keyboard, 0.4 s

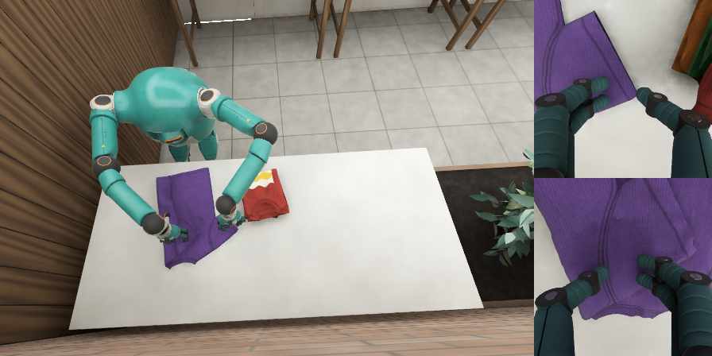R -421 1127 260, 3 100 1, 97 -3 22, 30, tips 0 -24 145, 12 23 146, -12 22 147. L -193 1126 318, -6 100 -3, 97 6 22, 30, tips 0 24 146, 12 -23 147, -12 -23 147. Base. Camera 1963, -3 90 43, 100 4 0

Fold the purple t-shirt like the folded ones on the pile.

R> f9 x1 L> d1 f12 w1
